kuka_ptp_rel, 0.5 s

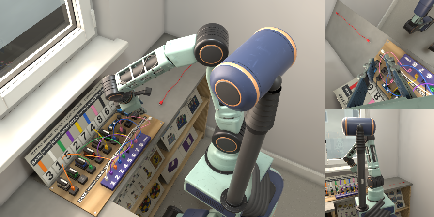R joints -14 11 15 118 -36 68 -9, 402 29 168, 8 -53 -84, -82 44 -36, 29. Torso joints 217. Base. Camera -216 727 1187, 40 -54 -74, -81 -59 0

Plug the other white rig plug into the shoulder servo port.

PTP_REL {A1 4.13, A2 6.91, A3 -0.51, A4 5.89, A5 -9.76, A6 -9.90, A7 -25.71}
